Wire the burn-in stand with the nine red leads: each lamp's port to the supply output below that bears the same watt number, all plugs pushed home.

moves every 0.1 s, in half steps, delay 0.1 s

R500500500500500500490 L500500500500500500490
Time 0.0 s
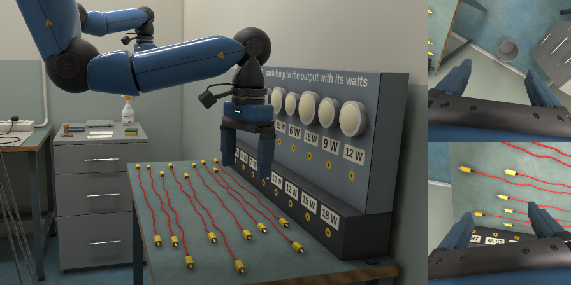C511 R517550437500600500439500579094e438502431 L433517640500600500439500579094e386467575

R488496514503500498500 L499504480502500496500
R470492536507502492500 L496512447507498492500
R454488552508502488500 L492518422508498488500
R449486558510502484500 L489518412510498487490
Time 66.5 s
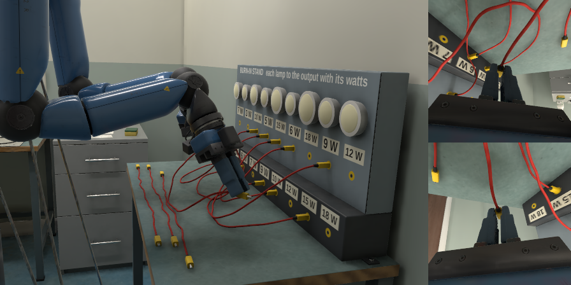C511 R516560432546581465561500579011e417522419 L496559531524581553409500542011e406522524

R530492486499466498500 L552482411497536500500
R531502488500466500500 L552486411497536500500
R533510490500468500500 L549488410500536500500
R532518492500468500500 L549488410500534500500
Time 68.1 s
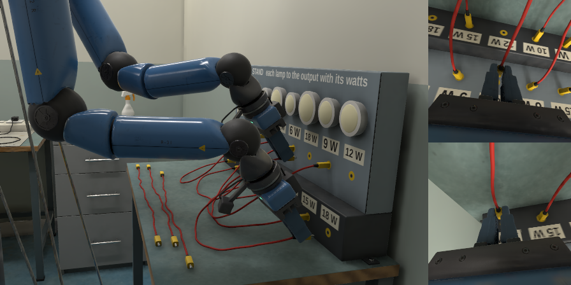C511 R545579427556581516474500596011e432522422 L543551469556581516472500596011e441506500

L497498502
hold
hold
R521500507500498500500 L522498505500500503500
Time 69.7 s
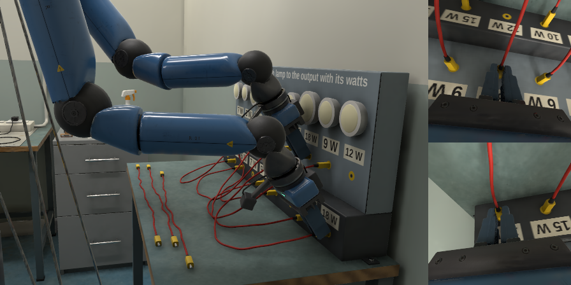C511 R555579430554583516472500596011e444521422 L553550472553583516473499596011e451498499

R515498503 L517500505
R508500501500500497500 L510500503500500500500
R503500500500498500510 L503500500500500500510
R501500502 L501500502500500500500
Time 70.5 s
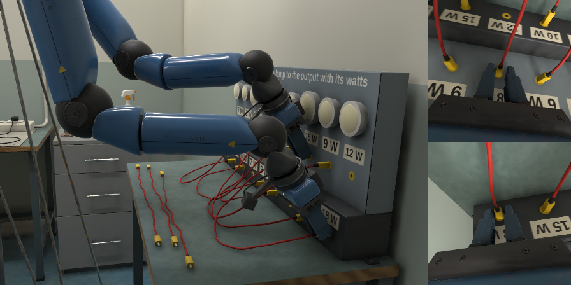C511 R555579430554583517471500596021e444521423 L553550472553584515473499596021e451499499

R496496498 L496496498
R482478494500504500500 L479478493500498500500
R466458489500508500500 L460460488500494500500
R453454486500518500500 L439464484500486500500
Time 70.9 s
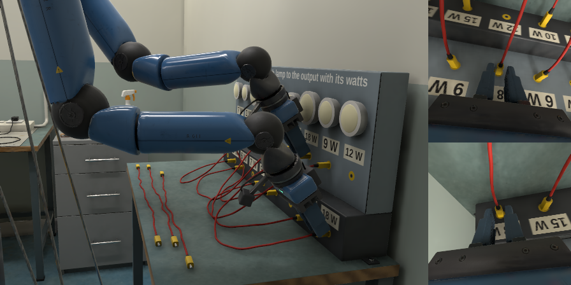C511 R553575429554583515473500596021e442521422 L551547471553584516472499596021e449500499

R448462485500528500500 L427476482502480499500
R447470488500532500500 L416490487502472499500
R450474489499534498500 L413498500500466500500
R453478486499536498500 L417506527500464500500
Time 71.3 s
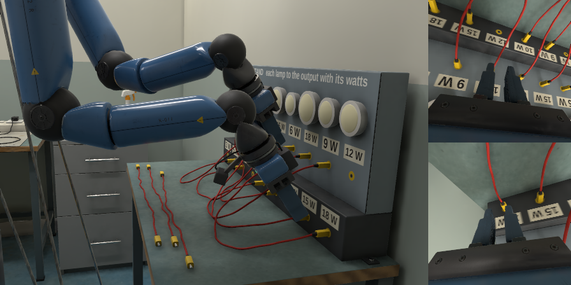C511 R541567426556583504494500600021e430523423 L534542468550583525456500590021e440505498

R452482487500534500500 L421512552502464499500
R450484489500534500500 L428518570502464499500
R449484487500534500500 L433520579501462502500
R449486484499534498500 L435520585501462502500
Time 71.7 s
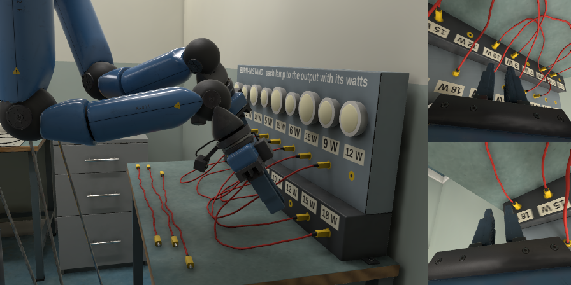C511 R530563423556582489520500598021e420523422 L517545480542583537434500575021e430512502

R449490484499536498500 L436518584502464499500
R450490486500536500500 L435518582502466499500
R448490485500534500500 L435520582501464502500
R448492485500534500500 L435520582501464502500
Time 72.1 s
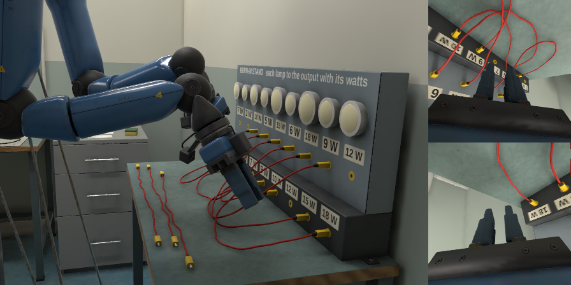C511 R519561420551582474546500589021e412522421 L503549498531582547416500555021e420518511

R449496487500534500500 L437518581503464500500
R452498487499534498500 L437518581502464499500
R453504489499534498500 L435518582502466499500
R455510492500534500500 L435520582503466500500
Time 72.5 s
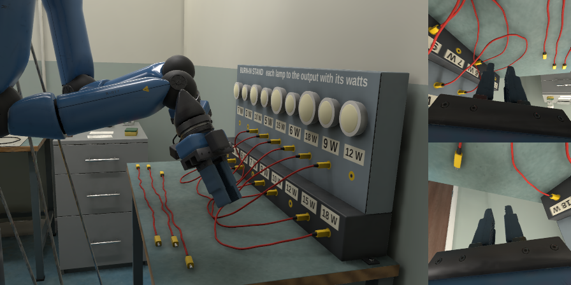C511 R508560417544581461567499574021e406521418 L489553516518582554405500530021e411521519

R458516495498536501500 L437520581501464502500
R460524498498536501500 L439528574501464502500
R463530501500534500500 L439538568503464500500
R467538503500534500500 L442552556503466500500
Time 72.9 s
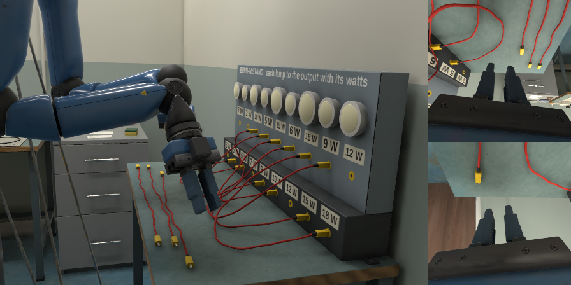C511 R499564416532581451584500554021e406520416 L475559533502582557400500504021e400523525

R468542505500534500500 L450562543502468499500
R469544506500534500500 L456566532500470500500
R471542505500532500500 L463560524500474500500
R482526504500520500500 L479536512500486500500
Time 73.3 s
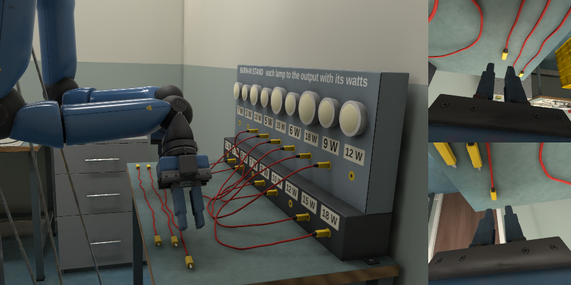C511 R492574417518581444595499530021e409521415 L464573542488582557402500480021e394523527

L494512502
L500500500500500500500
hold
hold
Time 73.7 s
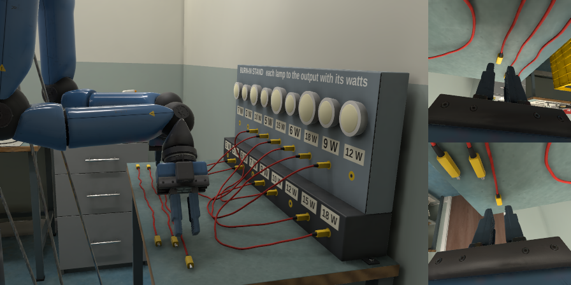C511 R490576417515581443597499525021e410521416 L462576543486581556403500476021e393523527

hold
R502514493501502502500 L499514508501502502500
R505530483501504502500 L496528518503504500500
R506534482501504502500 L495532522
R504532486500504500500 L495532519500502500500
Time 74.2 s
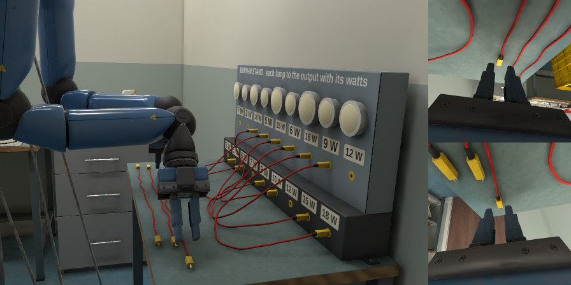C511 R491579416514581443597500523021e410521416 L462579545486581557403500477021e392523527

R503528488500502500500 L497528512
R503522490 L497524510
R501512494 L499514506
hold
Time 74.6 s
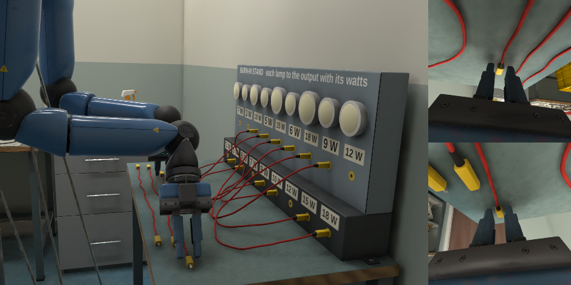C511 R491585413512581443598501522021e411522418 L461585548487581557402499478021e392523527

hold
R500500500500500500479 L500500500500500500479
hold
hold
hold
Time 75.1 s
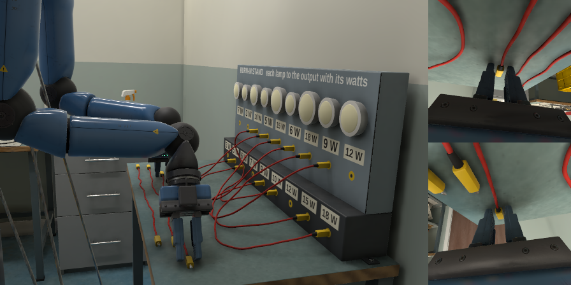C511 R491586413512581443598500522020e411522418 L461586548487581557402500478021e392523527

hold
hold
R498486501 L499486498
R498462504 L501460494
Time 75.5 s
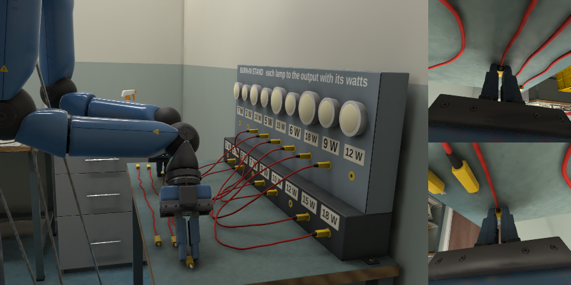C511 R491586413512581443598501522011e411522418 L461586548487581557402499478011e392523527

R499458506 L501456494
R500478503
L500496500
hold
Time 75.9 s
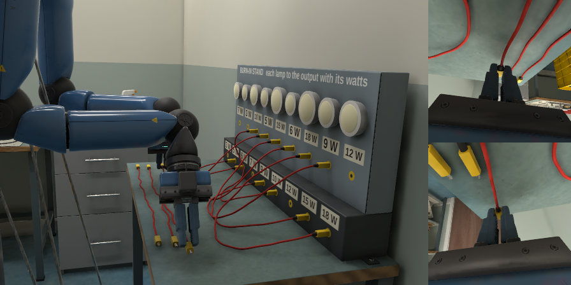C511 R491579414512581443598500522011e411521417 L461579548487581557402500478011e391523528

R500500500
hold
R510494503500492500500 L515488490500508500500
R529484508500476500500 L546470471500524500500
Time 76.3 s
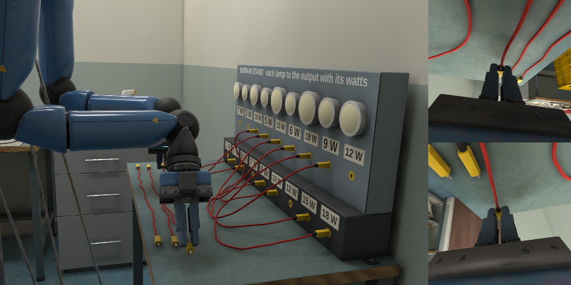C511 R491579414513581443597501522011e411521417 L462579547487581558402499479011e391523527

R544476511500466500500 L564462452500534500500
R550476511500462500500 L563464437500538500500
R547476511500462500500 L554468429500538500500
R544474511502462499500 L549472423499538498500
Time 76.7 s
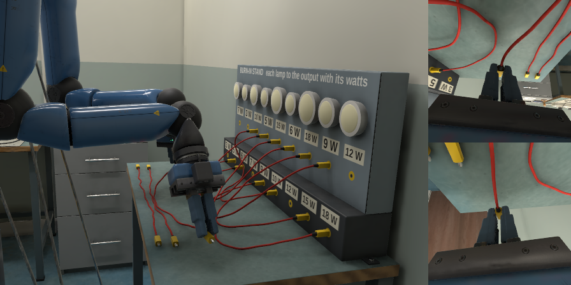C511 R501574416526581448589501546011e411522418 L475571536502581559400499504011e397523526

R544470511502462499500 L548474419499538498500
R543470512500462500500 L547474417500536500500
R543470512500462500500 L547476417500536500500
R544470511500462500500 L545478418500538500500
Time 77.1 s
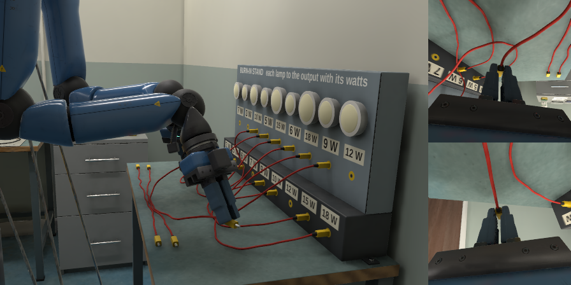C511 R511568419540582458572501570011e411522418 L485565518519580557405500532011e403522523

R544470511500462500500 L548480419497538500500
R544470511502462499500 L551486419497538500500
R543472512502462499500 L552494421500538500500
R544472511500462500500 L552502421500538500500
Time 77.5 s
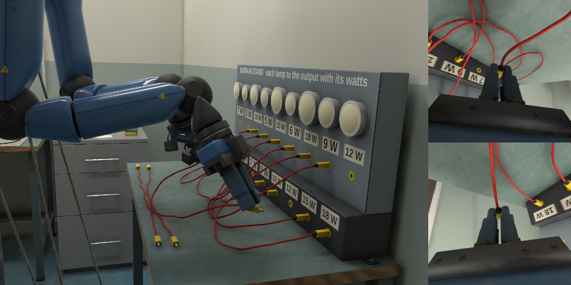C511 R520562421550582472548500587011e413522420 L496562500534581548419500558011e409521518

R544472511500462500500 L555506421499538498500
R546474512500462500500 L557510421499538498500
R548476513500462500500 L557514424498536501500
R548478513500462500500 L559518430498538501500
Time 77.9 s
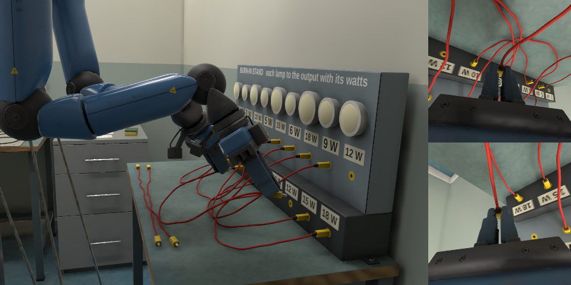C511 R530556424556582488521500598011e418523422 L509564483547580537438499579011e417519511

R548480513500462500500 L558530444499538498500
R551480513500462500500 L558544464499538498500
R558482515500462500500 L563552476497534500500
R568486518500462500500 L570554475497528500500
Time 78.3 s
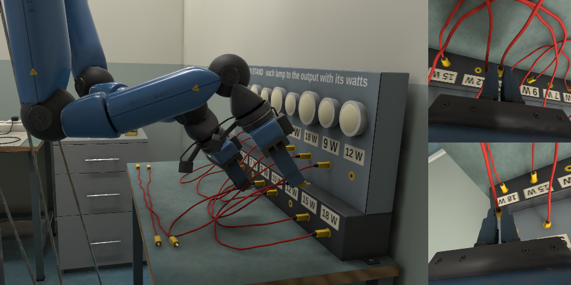C511 R542552427557582504492500600011e429523423 L522571472555580523463499593011e424516505

R564492516500470500500 L561542474499518498500
R546498510500480500500 L542522479500508500500
R522500505500490500500 L521508488
R505498503
